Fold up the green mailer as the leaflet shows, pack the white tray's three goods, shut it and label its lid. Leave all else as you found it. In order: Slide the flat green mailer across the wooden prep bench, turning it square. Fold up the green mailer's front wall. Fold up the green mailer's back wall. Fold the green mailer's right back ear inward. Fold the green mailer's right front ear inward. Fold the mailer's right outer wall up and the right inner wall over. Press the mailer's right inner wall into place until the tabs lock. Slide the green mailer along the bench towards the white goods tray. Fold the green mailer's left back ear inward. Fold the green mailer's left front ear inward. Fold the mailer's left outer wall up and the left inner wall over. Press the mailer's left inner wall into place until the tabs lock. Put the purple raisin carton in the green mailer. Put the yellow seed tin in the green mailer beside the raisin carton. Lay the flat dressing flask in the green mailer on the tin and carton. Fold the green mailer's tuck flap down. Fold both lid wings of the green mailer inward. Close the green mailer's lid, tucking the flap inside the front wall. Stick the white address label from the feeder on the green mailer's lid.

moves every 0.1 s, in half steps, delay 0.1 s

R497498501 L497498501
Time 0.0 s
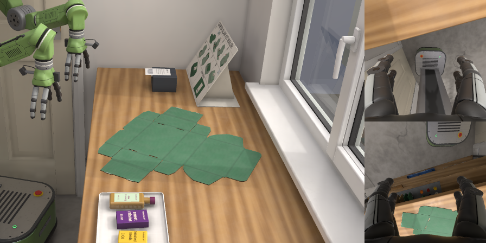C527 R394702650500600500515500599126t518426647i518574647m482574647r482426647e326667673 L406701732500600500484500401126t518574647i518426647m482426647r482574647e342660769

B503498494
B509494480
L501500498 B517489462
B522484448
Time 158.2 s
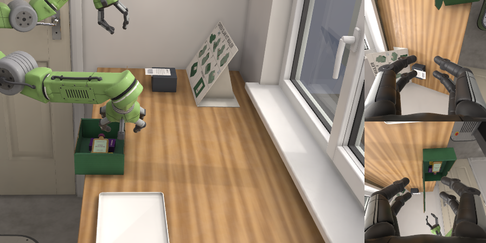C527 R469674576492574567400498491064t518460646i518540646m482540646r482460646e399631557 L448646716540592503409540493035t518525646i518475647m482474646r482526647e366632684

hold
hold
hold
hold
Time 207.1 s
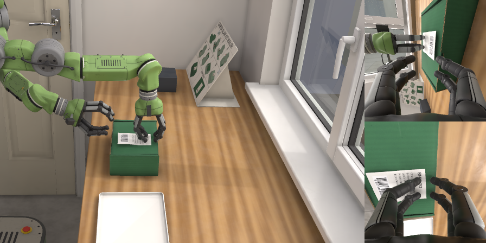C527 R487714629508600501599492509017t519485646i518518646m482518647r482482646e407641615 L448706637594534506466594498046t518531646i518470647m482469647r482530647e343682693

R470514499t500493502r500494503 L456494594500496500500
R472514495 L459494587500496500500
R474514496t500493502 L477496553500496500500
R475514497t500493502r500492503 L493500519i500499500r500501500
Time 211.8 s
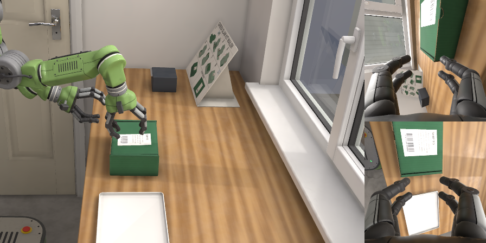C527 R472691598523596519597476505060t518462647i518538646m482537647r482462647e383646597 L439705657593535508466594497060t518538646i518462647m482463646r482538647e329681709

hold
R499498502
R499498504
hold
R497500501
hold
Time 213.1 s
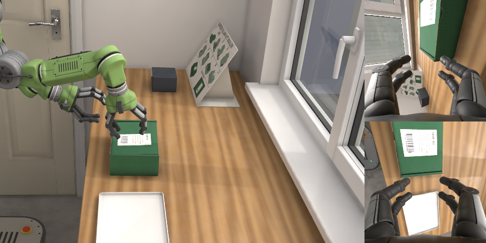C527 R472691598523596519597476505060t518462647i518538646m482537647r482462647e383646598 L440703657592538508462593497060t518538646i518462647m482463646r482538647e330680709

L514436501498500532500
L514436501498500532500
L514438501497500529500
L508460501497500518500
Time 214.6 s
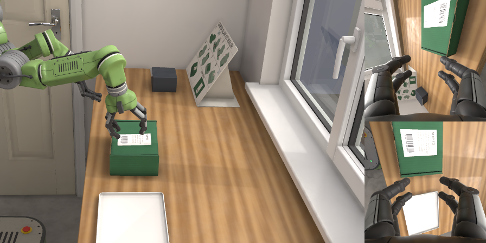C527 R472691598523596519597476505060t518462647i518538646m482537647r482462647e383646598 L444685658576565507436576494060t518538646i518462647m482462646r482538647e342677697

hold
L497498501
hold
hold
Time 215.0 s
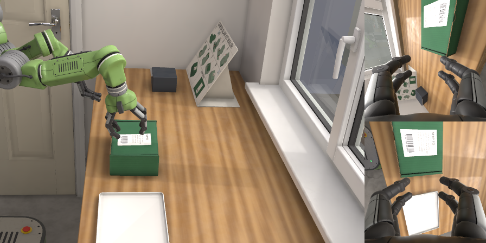C527 R472691598523596519597476505060t518462647i518538646m482537647r482462647e383646598 L444685658576564507436576494060t518538646i518462647m482462646r482538647e342677697

hold
hold
hold
hold
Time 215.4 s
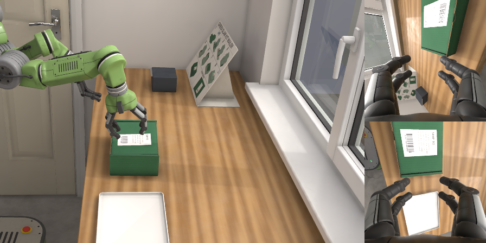C527 R472691598523596519597476505060t518462647i518538646m482537647r482462647e383646598 L444685658576564507436576494060t518538646i518462647m482462646r482538647e342677697

done
